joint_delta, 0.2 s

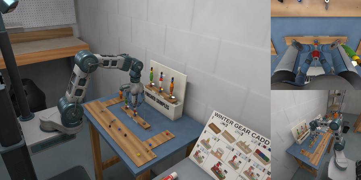R joints 64 -60 17 95 0 68 -50, 522 -176 107, 0 0 -100, 70 72 0, 16, tips 0 -18 157, 18 0 157, 0 17 158, -18 0 157. Torso joints 549. Base. Camera -91 -1057 784, 50 72 -47, 82 -57 1

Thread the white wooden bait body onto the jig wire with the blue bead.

R501498501505500492501485t500507497i488500494m500487493r511500494 B500500500
